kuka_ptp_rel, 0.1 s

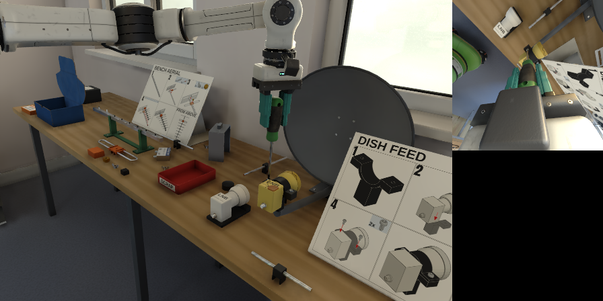R joints 14 87 76 50 -79 -99 -119, 804 -428 296, 0 0 -100, 83 -56 0, 33. Torso joints 389. Base. Camera 169 -772 526, 74 55 -39, 61 -79 2

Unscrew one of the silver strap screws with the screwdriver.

PTP_REL {A1 0.01, A2 -0.28, A3 -0.59, A4 0.27, A5 0.69, A6 -0.26, A7 -12.89}
GRIP(0.0)
